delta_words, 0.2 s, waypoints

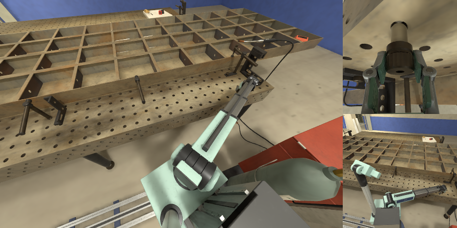R 655 759 831, 16 85 50, -95 0 31, 39. Base. Camera 823, 0 81 58, 100 0 0

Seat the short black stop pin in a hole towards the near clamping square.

R down 17 close 39 B500500500
